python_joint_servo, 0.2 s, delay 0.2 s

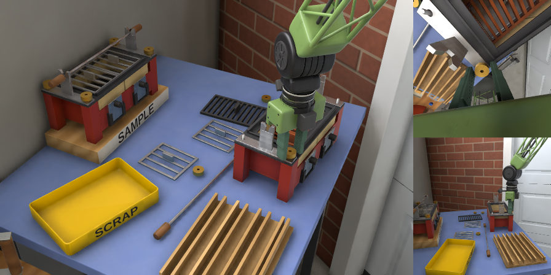R joints 4 33 112 0 36 167, 772 -47 127, 0 0 -100, 16 -99 0, 34. Torso joints 560. Base. Camera 65 416 797, 74 -29 -60, -35 -94 1
arm.servo_j([0.066, 0.569, 1.956, 0.002, 0.621, 2.915])
arm.gripper.move(0.034)
torso.move(0.560)
base.move(0.000, 0.000, 0.000)

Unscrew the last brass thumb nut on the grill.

arm.servo_j([0.067, 0.568, 1.957, 0.003, 0.620, 2.921])
arm.gripper.move(0.000)
